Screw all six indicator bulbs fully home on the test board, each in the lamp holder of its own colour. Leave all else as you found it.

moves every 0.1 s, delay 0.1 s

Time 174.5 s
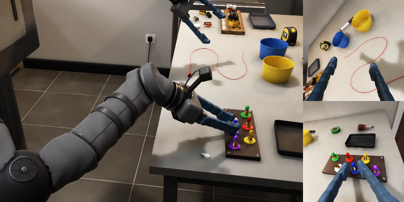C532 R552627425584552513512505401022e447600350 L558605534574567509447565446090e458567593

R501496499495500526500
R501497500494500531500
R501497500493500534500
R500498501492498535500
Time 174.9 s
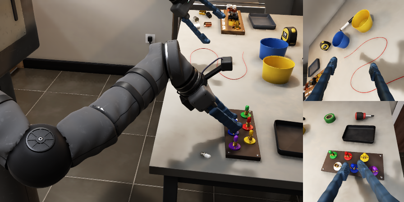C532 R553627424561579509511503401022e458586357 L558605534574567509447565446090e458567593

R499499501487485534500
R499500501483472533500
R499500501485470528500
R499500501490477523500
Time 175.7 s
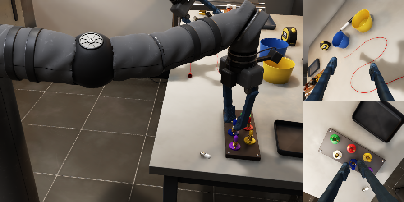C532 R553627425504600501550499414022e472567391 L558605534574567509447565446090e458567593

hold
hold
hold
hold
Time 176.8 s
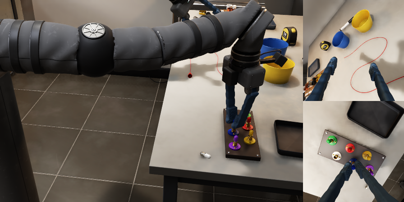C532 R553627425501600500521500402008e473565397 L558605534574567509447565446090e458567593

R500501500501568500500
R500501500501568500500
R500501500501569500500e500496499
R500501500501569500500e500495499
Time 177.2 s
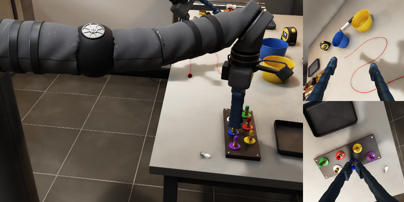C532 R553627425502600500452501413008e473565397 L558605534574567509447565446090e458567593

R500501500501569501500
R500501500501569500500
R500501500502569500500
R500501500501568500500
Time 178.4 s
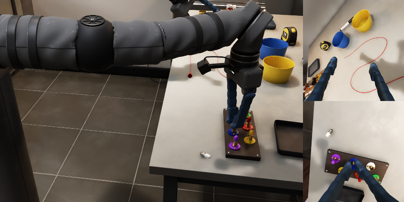C532 R553627425502600500497500600008e473561396 L558605534574567509447565446090e458567593

R500501500502568500500
R500501500502568500500e500495499
R500501500502568500500e500494499
R500501500501569500500
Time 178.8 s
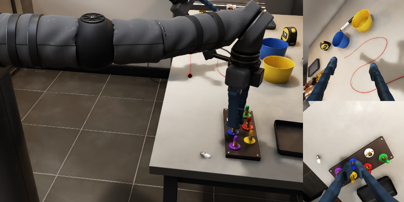C532 R553627425501600500564499577008e473560396 L558605534574567509447565446090e458567593

R500501500501569500500
R500501500501565500510
R500501500501545500508
R500501500500523499500
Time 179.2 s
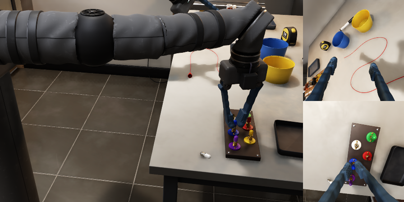C532 R553627425501600500600499496008e473558396 L558605534574567509447565446090e458567593

R501500500500507499500
R501499500500497500500
R501499500500477500500
R500500501499454500500
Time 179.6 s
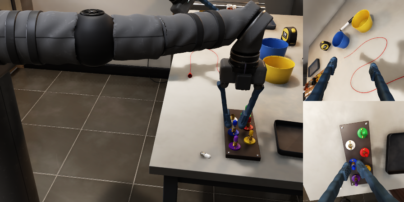C532 R553627425502600500599498485016e473558396 L558605534574567509447565446090e458567593

R500500500499438500500
R500500500499433500500e500501499
R500500500499432500500
R500500500499431500500
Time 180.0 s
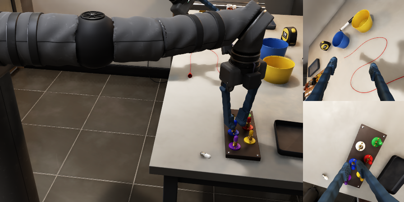C532 R553627425502600500583498555016e473559396 L558605534574567509447565446090e458567593

R500500500499431500500
R500501500499431500500
R500500500499432499500
R500500500499432499500
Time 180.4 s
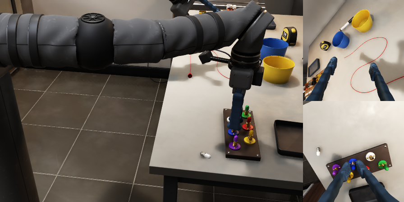C532 R553627425502600501515499599016e473561396 L558605534574567509447565446090e458567593

R500500500498431499500
R500500500498431500500e500500502
R500500500498431500500
R500500499499432500500
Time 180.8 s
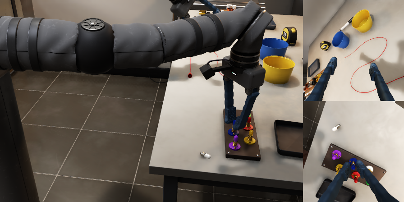C532 R553627425502600500437501578016e473562396 L558605534574567509447565446090e458567593

R500500500499432500500
R500500500499431500500
R500500501499431500500
R500500500499431499500
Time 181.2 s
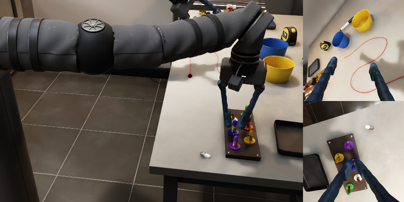C532 R553627425502600501401501517016e473563397 L558605534574567509447565446090e458567593

R500500500499432499500
R500500500498432499500e500500498
R500500500498431499500
R500500500499431500500
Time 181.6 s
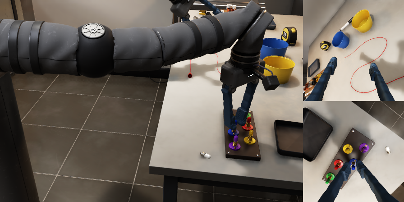C532 R553627425502600500428501430016e473564396 L558605534574567509447565446090e458567593

R500500500499431500500
R500500500499432500500
R500500501499431499500
R501500500499435500500
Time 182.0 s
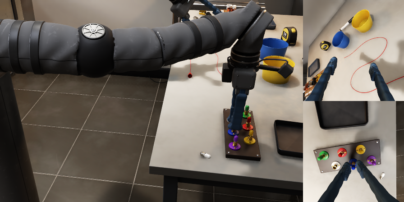C532 R553627425502600500503500400016e473565397 L558605534574567509447565446090e458567593

R500501500499454500500
R500500500
hold
R501500499500499500484
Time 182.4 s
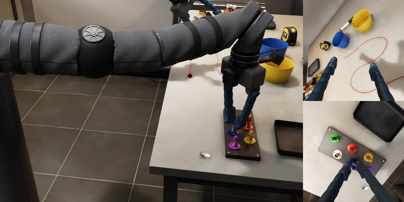C532 R553627425502600500551499414016e473566397 L558605534574567509447565446090e458567593

hold
hold
hold
hold
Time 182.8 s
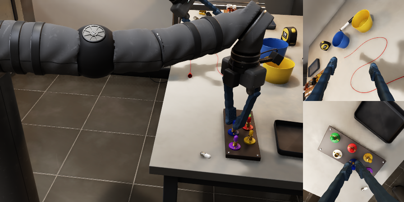C532 R553628425501600500552499415008e473566398 L558605534574567509447565446090e458567593

hold
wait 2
R500499500500523500500e500497496
R500500500501546500500e500496496
R500500500501564500500
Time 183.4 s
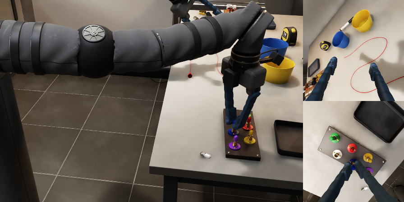C532 R553628425501600500540500408008e473565397 L558605534574567509447565446090e458567593

R500500500501568500500
R500500500501569500500
R500500500501569500500
R500500500501568500500
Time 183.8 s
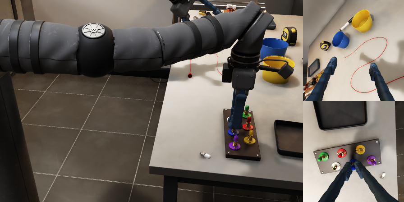C532 R553628425502600500460501408008e473565397 L558605534574567509447565446090e458567593

R500500500501568500500
R500500501501568500500e500495499
R500499501502569500500e501494499
R500499501502569500500e500494500
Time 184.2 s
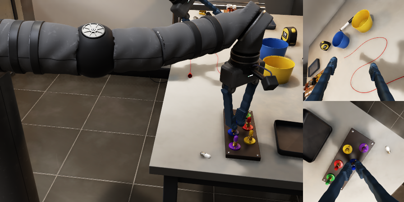C532 R553628424502600500410502457008e473564396 L558605534574567509447565446090e458567593

R500499501502569500500e500496500
R500499501501569500500e500496500
R500499501501569500500
R500499501502569500500
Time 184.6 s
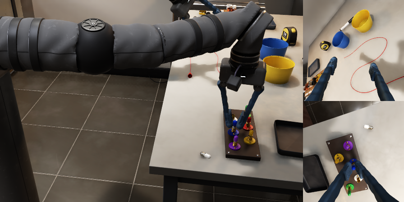C532 R553628424502600500412501548008e473562396 L558605534574567509447565446090e458567593

R500499501502568500500
R501499501502568500500
R501499500501568500500
R501499500501569500500e500494499
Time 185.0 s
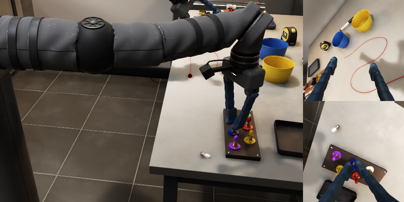C532 R553628425501600500476500597008e473562397 L558605534574567509447565446090e458567593

R501499500501569500500
R501499500501569500500
R501499500501569500500
R501499500501569499500
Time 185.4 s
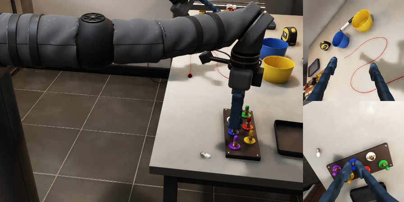C532 R553628425501600500556500583008e473560397 L558605534574567509447565446090e458567593

R500499500501569499500
R500499500501568499500e500494496
R500499500502565500510e500493498
R500499500501545500508
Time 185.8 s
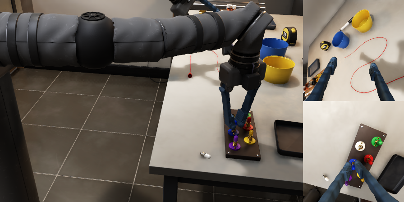C532 R553628425502600500597499524008e473560396 L558605534574567509447565446090e458567593

R500499500501523500500
hold
R501501499500497500500
R500501499499477500500
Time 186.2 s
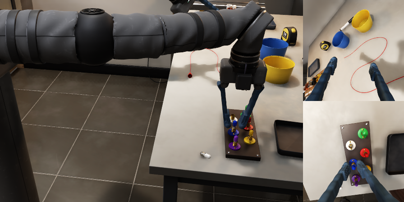C532 R553628425501600500599499485018e473558396 L558605534574567509447565446090e458567593

R500501500499455500500
R500500501499439499500
R500500500499433499500
R500500500499431500500
